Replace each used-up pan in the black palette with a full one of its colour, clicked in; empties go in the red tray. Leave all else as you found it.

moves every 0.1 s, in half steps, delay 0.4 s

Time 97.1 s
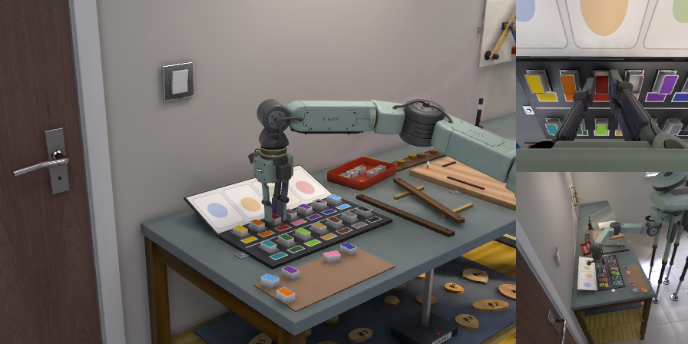C520 R507664628500600500578500562021e596611639

R500504500500500500506
hold
hold
R500496500
R500484500
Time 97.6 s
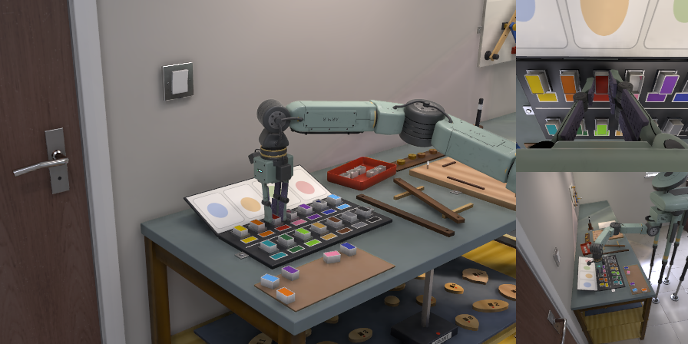C520 R507664628500600500578500562021e596611639

R501474499
R501478499
hold
hold
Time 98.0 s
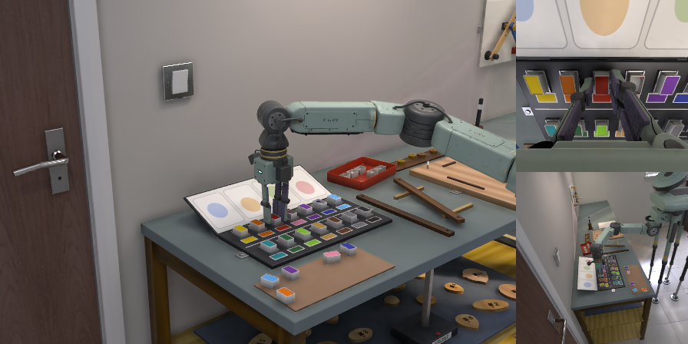C520 R507664628500600500578500562027e596611640

R500500500500500500485
hold
hold
hold
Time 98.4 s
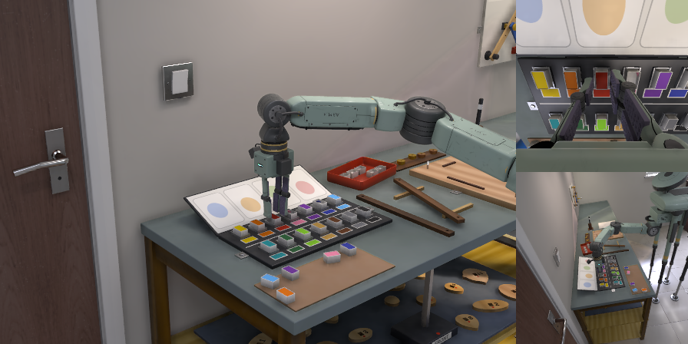C520 R507660628500600500578500562027e596609639

hold
hold
R500502500
R500508500
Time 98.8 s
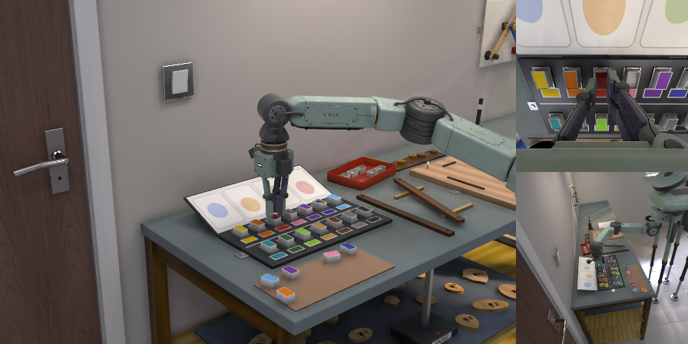C520 R507660628500600500578500562012e596609639

R500516500
R500530500
R500542500
R500544500
hold
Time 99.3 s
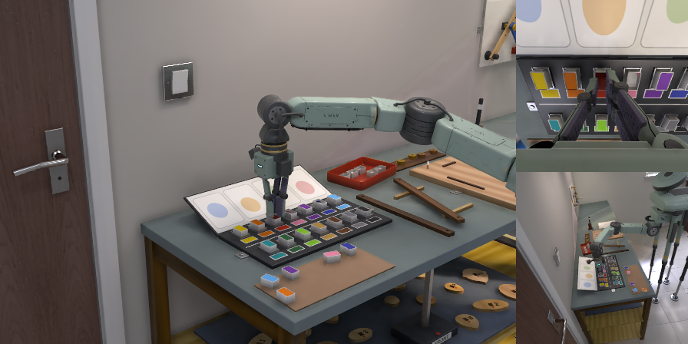C520 R507661628500600500578500562012e596609639

hold
R497532500
R497518500
R499496501
R504474504500500500515
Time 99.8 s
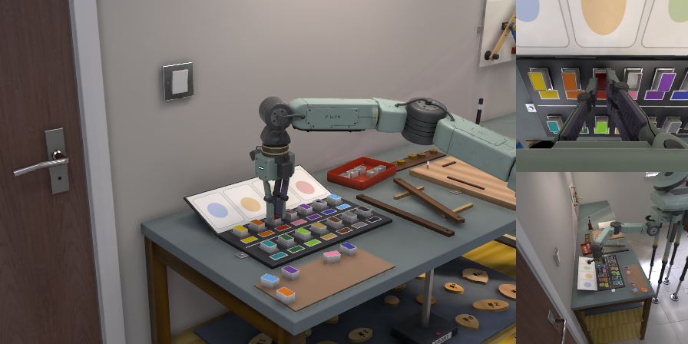C520 R507662628499600501578501562012e597610640

R517464513
R532472524
R541494532
R541504535
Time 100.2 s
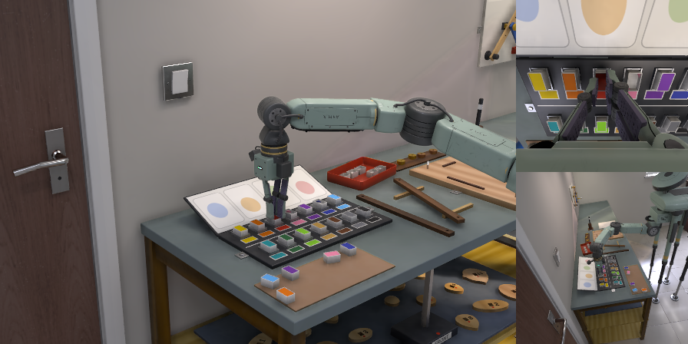C520 R507662628500600500578500562012e596610639

R529516524
R515528511
R504530504
R500522500
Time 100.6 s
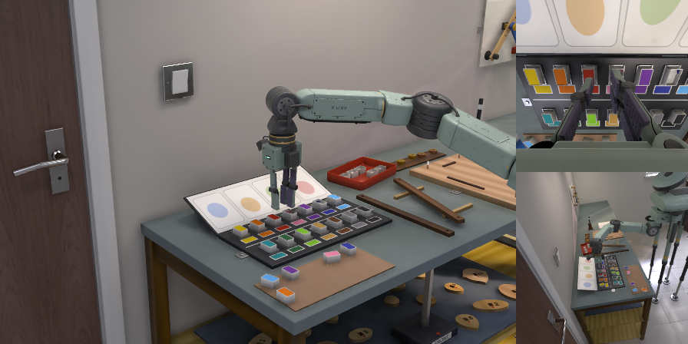C520 R513657632500600500578500562027e602606643

R500514500
R500510500500500500484
R500506500
R500504500
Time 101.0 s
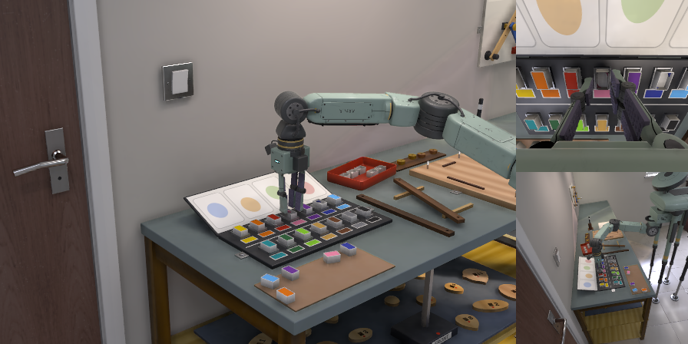C520 R517661636500600500578500562027e607608647

hold
hold
R500492500
R500482500
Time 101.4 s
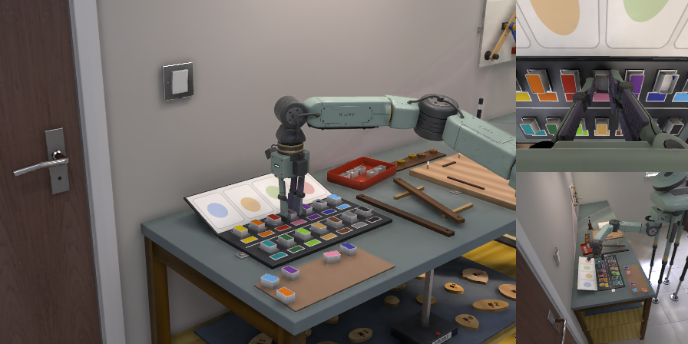C520 R517664636500600500578500562022e607609648

R499466499
R500456500
R505462507500504500500
R513468515499508499500
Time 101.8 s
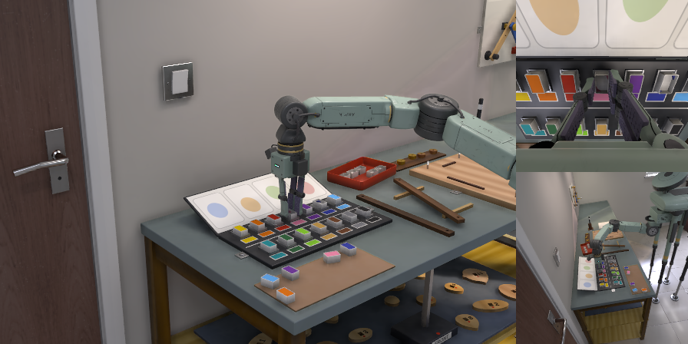C520 R517664636500600500578500562021e607609648

R530476533499520499500
R542488552500530500500e543498527
R555498570500540500500
R565502580500546500500
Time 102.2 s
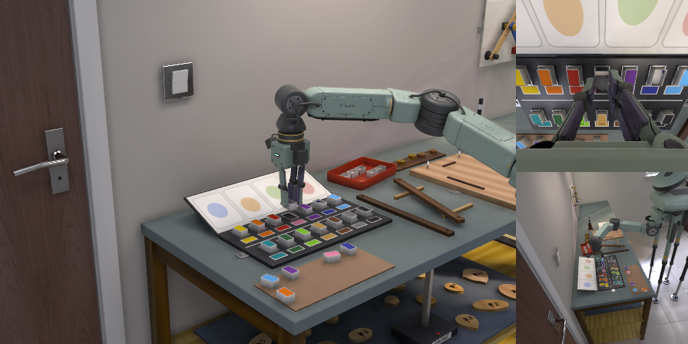C520 R518656636500600500579500561021e607606647

R567500581500546500500
R568500585500546497500
R567500584499546499500
R568500582500546500500
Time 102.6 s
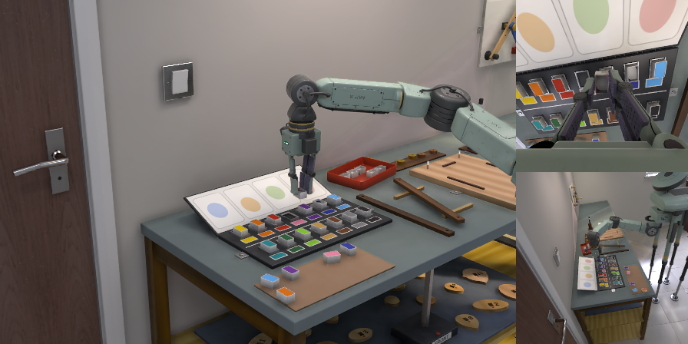C520 R526653646500600500590500544021e616604652

R567500581501546499500
R565500580501546499500
R565500582500546500500
R568500585500548500500
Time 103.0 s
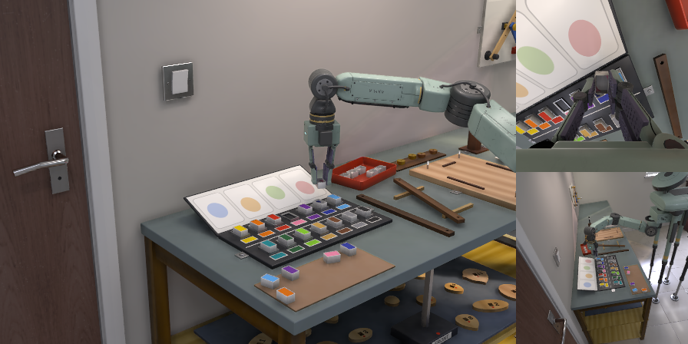C520 R540653664500600500599500511021e630603657

R568500582501546499500
R567502581501546499500
R561508576500542500500
R553516566500538500500
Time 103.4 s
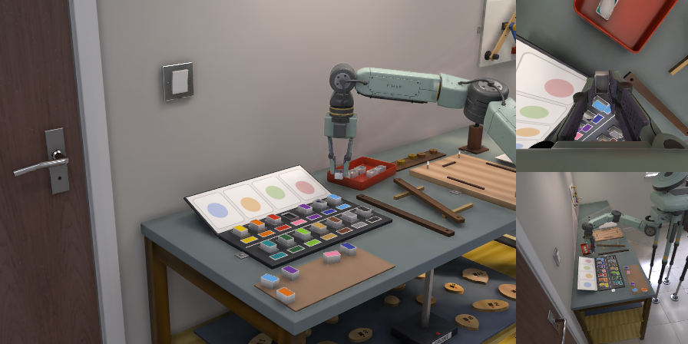C520 R555653682500600500597500477021e642602660

R540520548501530499500
R524518530501518499500
R509510514
R503504503500502500500
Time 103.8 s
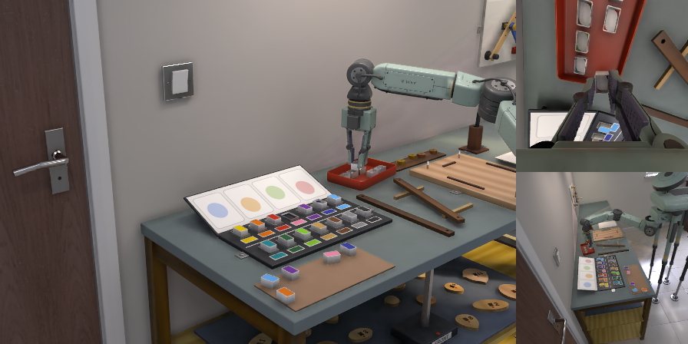C520 R569653699500600500584500446021e650602661

hold
R500500500
hold
R500508500
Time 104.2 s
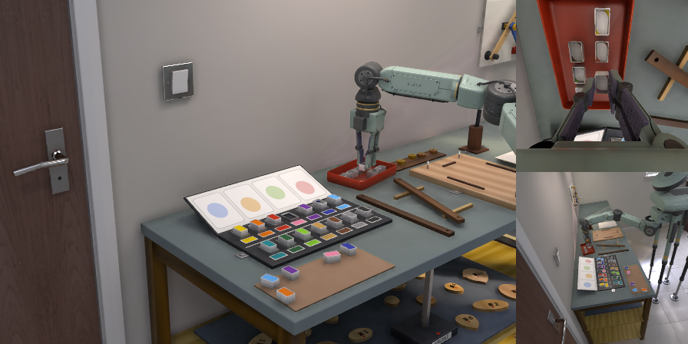C520 R575657706501600500575499434021e653604662

R500516500
R500526500
R500534500
R500530500
R500520500
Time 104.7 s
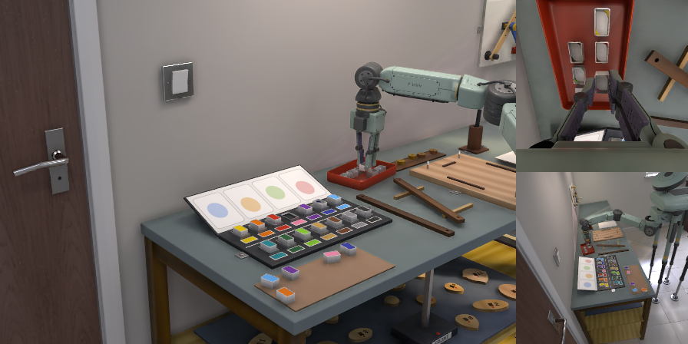C520 R575657706500600500575500434021e653604662

R500512500
R500508500500502500510
R500504500500502500506
hold
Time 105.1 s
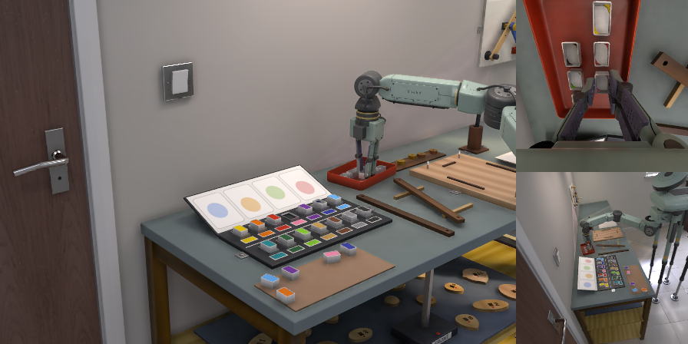C520 R575664706500600500575499434021e654607663

hold
hold
hold
R500486500
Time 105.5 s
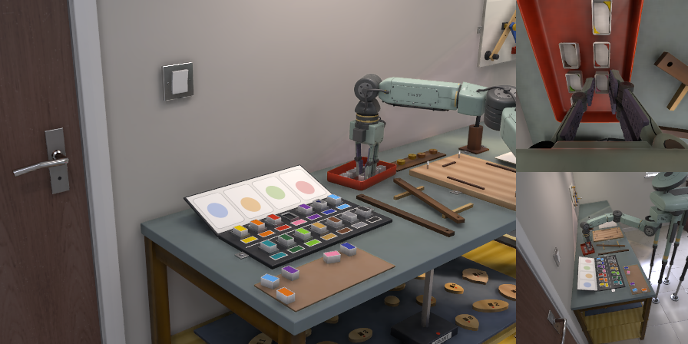C520 R575665706500600500574500433026e654608663

R501472499500498500500
R500458494500496500500
R495454487500490500500
R489466468500476500500
R484484444500460500500
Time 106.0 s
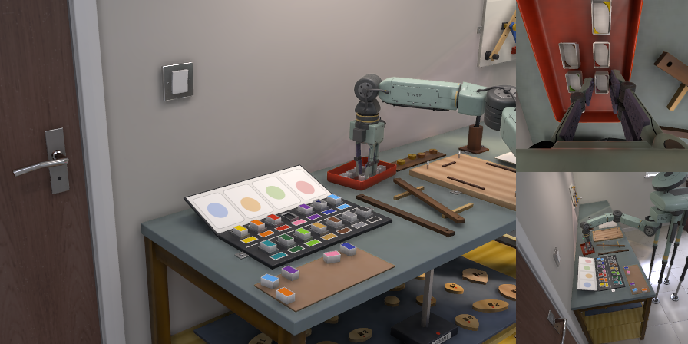C520 R575665706500600500574500433027e654607663

R477496424500450500500e513502501
R474500410500446500500
R471502402500442500500
R471500402500444500500
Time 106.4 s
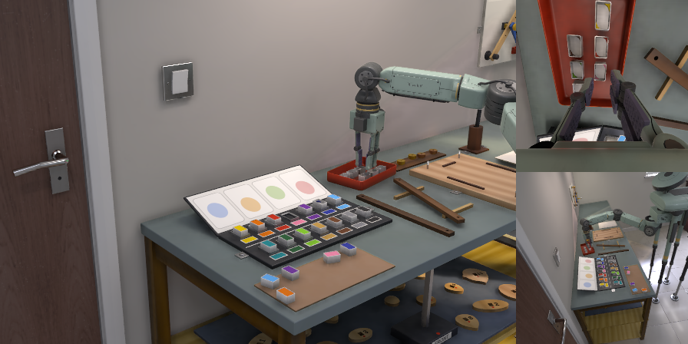C520 R574656703500600500580500440027e654603662

R471498399497444500500
R471500399497444500500
R471500402499444499500
R471500402499444499500
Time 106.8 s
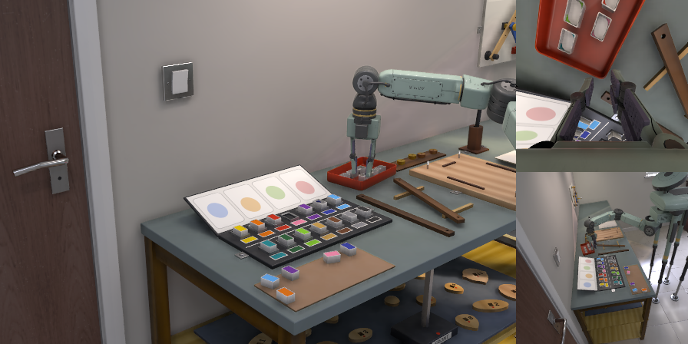C520 R569656685500600501597500475027e656603662

R471500402497444500500
R471500402499444501500
R469502398500442500500
R471500399500442500500
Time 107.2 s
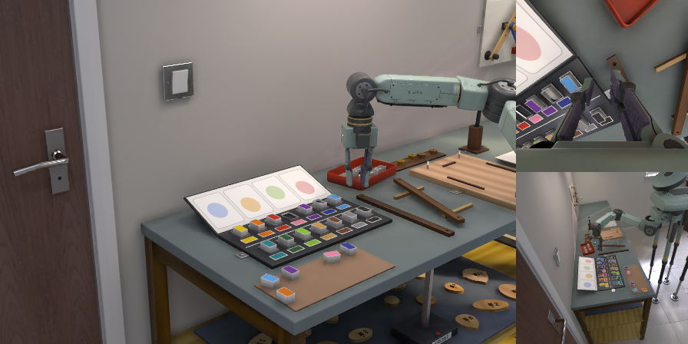C520 R562656663500600501599500517027e652603662

R471500402499444499500
R469500401497444500500
R471500402499444501500
R472500401499444501500e433512481
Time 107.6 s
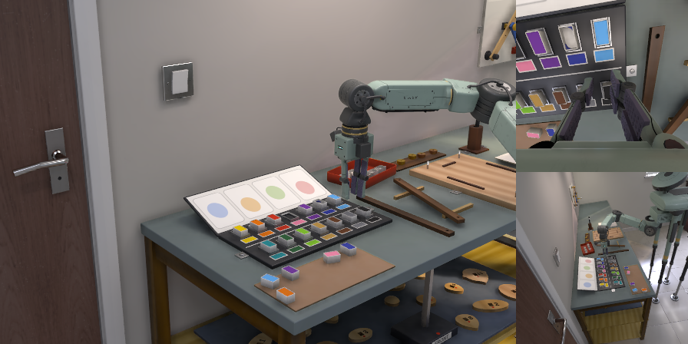C520 R556656642500600501583499556027e644603661

R471500399500442500500
R469500401500444500500
R469500401500444500500
R471502405499444499500
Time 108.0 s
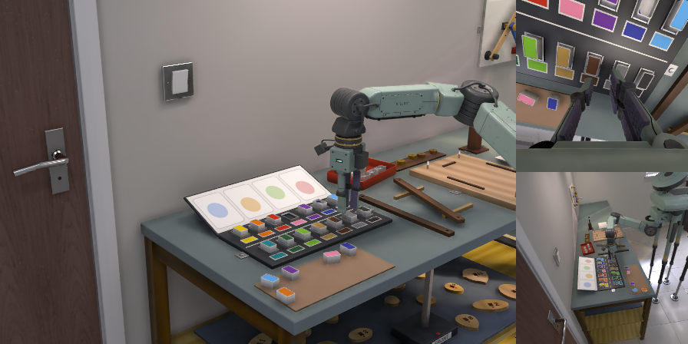C520 R550656621500600500553500585027e632604658

R475506412497446500500
R479510420499448501500
R484514447499462501500
R489516465500474500500
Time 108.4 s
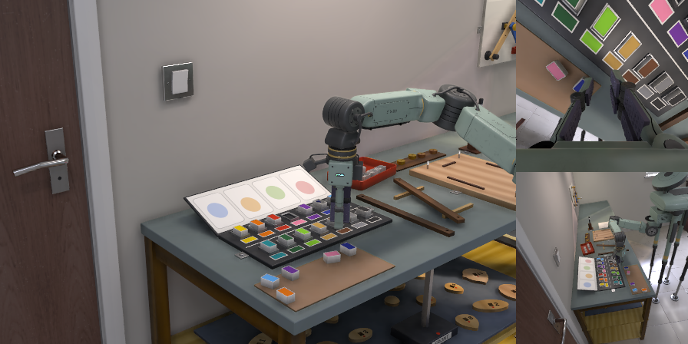C520 R543656599500600501513499599027e616605652

R495512485
hold
hold
hold
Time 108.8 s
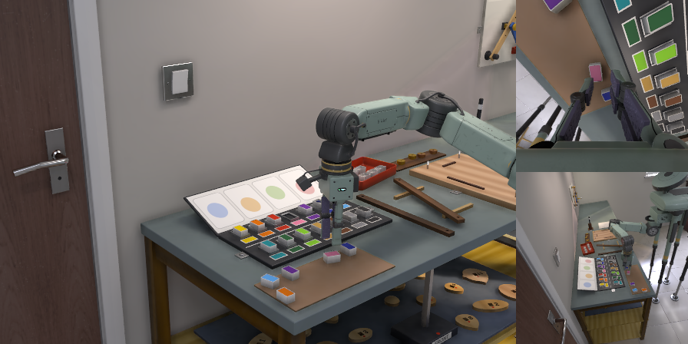C520 R539658583500600500477500597027e604607645

R500508500500494500500
R501518501500490500500
R501526501
R500526500
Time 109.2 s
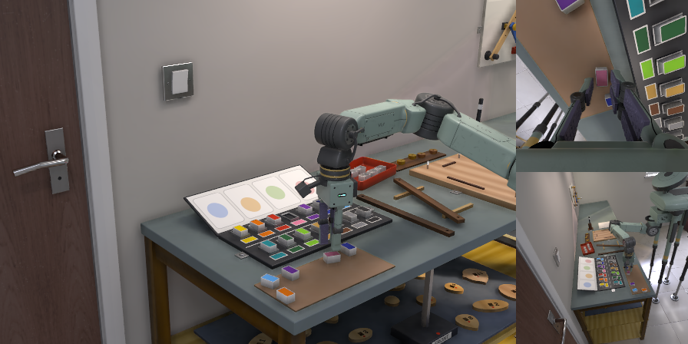C520 R538659581500600501472499596027e602608644

R499520499
R500512500500500500484
hold
R500504500
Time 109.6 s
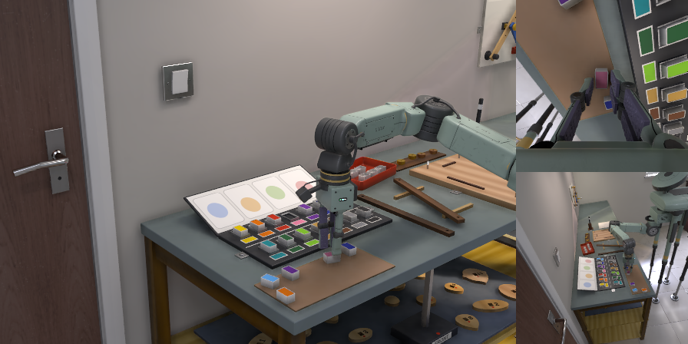C520 R538663581500600501468500595027e602609644

R500502500
hold
hold
hold
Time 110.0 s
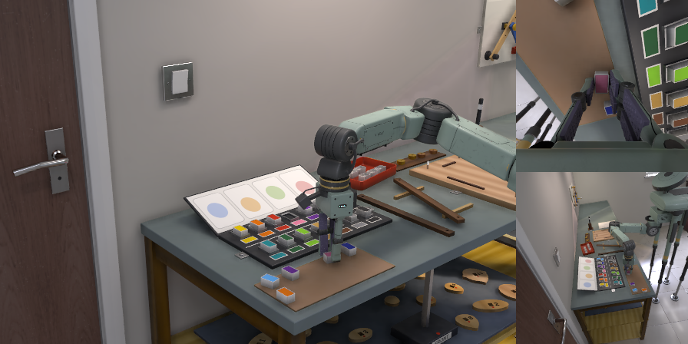C520 R538665581500600500468500595022e602611645

hold
R500490500
R500476500
R499456504500502500500
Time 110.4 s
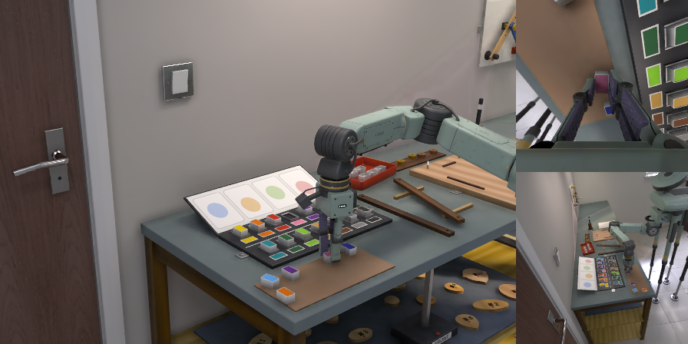C520 R538665581500600500468500595021e602611645

R495448512500508500500
R488458527500522500500
R483478547500536500500
R474490569500548500500e517502513
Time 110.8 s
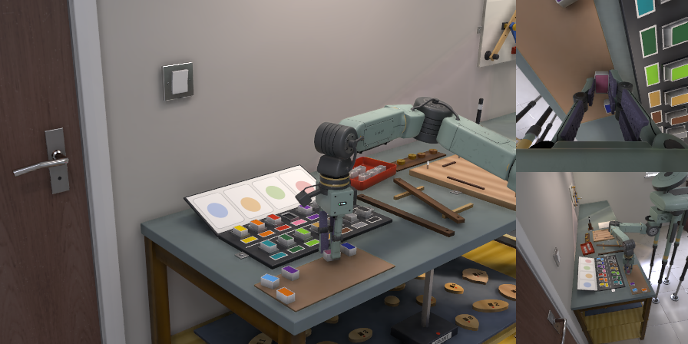C520 R538663581500600500468500595021e602610644

R468498585500554500500e519504515
R464502592500554500500
R464500592501554501500
R464500595501556501500
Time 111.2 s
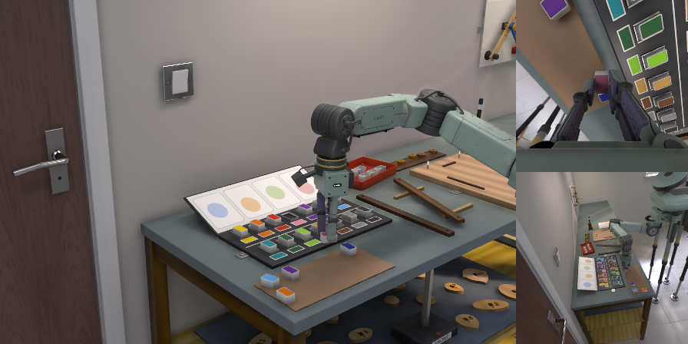C520 R536655587500600500483500598021e604605645

R464500595501554501500
R464500592501554501500
R465500590501554501500
R469500578501550501500
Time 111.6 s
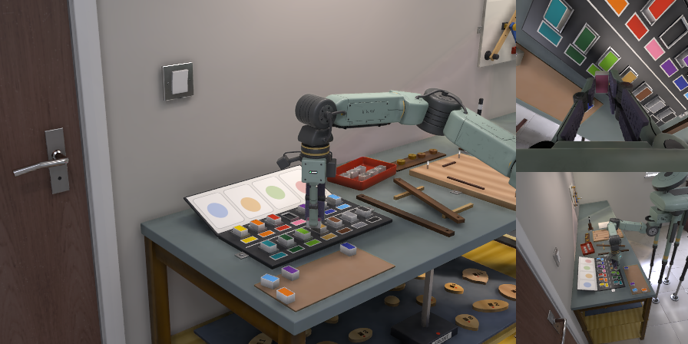C520 R529655606501600500523500597021e608606647

R474502563501546501500
R485514540501532501500
R491524522501518501500
R496526507
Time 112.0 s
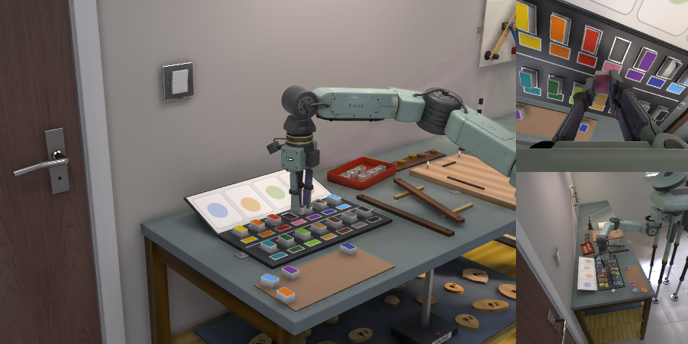C520 R521655626500600500559500580021e608605647

R499522501500502500500
R500514500
hold
hold
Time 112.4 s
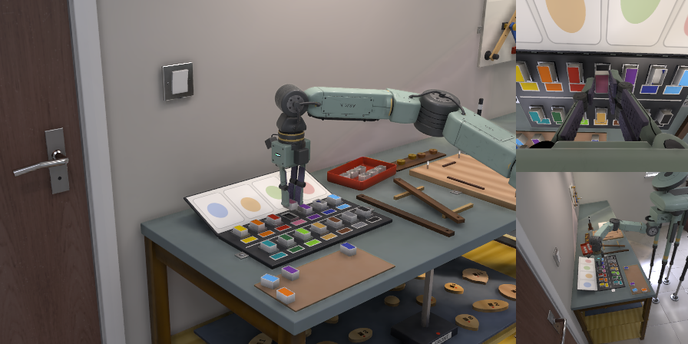C520 R517657635500600500577500563021e607607647

hold
R500508500
R500516500
R500518500
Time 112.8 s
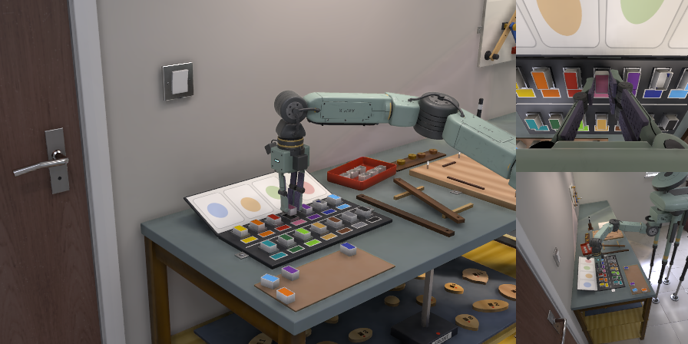C520 R517661636500600500578500563021e607608647

R500514500
R501508501
hold
hold
R500504500500500500510
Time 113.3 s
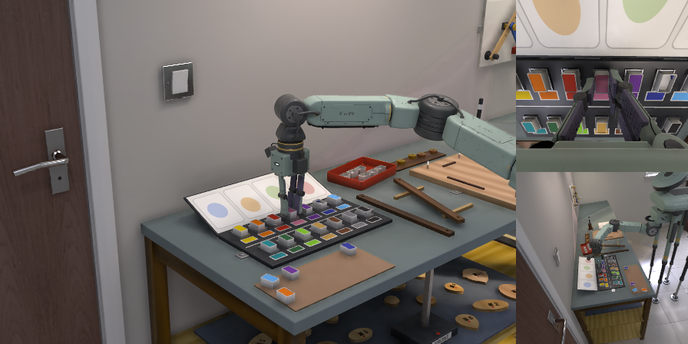C520 R517663636500600500578500563021e607609648

R500504500500500500506
hold
hold
R500492500
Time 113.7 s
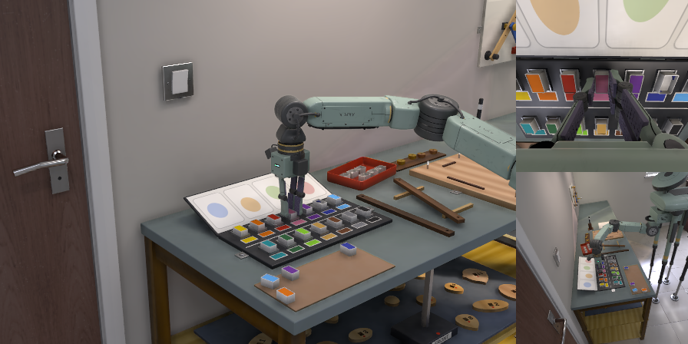C520 R517664636500600500578500563021e607610648

R500478500
R500476500
R500486500
R499496501
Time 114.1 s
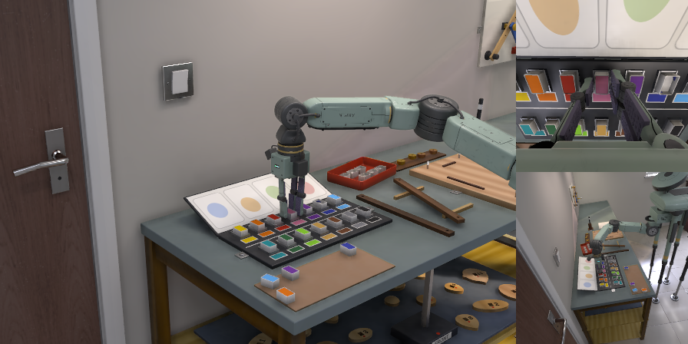C520 R517664636500600500578500563027e607610648

hold
R500500500500500500485
hold
R500500500
